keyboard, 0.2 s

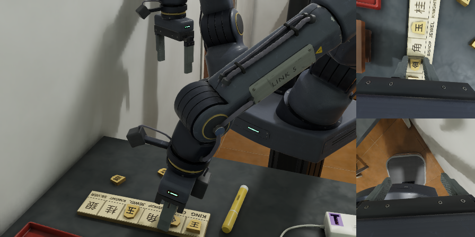R -13 318 896, 0 100 0, -61 0 79, 110. L -21 445 457, -25 97 8, 28 0 96, 33. Camera 469, 0 48 88, 100 1 0

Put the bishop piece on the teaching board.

L> r12 w1 z5
